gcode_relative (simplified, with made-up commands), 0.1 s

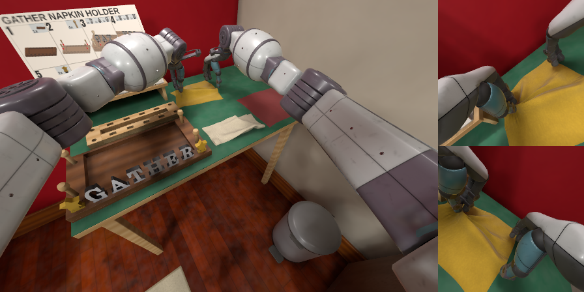R 1088 -179 52, 0 0 -100, 92 39 0, 80, tips 21 8 153, 30 108 155, 6 108 154. L 1055 2 51, 0 0 -100, -98 -20 0, 0, tips 20 -46 154, 29 -63 155, 6 -61 155. Base. Camera 257 -18 458, 65 -15 -75, -23 -97 0

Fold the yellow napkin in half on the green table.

T1 G91 G1 X-0.7 Y1.2 Z-1.1 A0.0 B0.0 C0.0 S67.1
T1 M100 (thumb) 0.0 3.0 0.0
T1 M100 (index) 0.0 -3.0 0.0
T1 M100 (middle) 0.0 -4.0 0.0
